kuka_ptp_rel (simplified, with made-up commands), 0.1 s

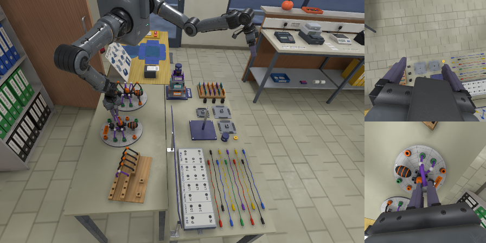R joints -21 96 -76 137 8 -41 -59, 22 -372 225, 0 0 -100, -57 -82 0, 14. L joints 68 -8 -16 52 -3 -92 21, 775 92 591, 50 6 -87, 4 -100 -5, 94. Torso joints 678. Base. Camera 581 -1140 1133, -11 68 -73, 97 24 8

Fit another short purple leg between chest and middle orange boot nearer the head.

R: PTP_REL {A1 -1.35, A2 -5.54, A3 -1.28, A4 -0.93, A5 5.23, A6 -3.51, A7 -3.00}
R: GRIP(0.0)
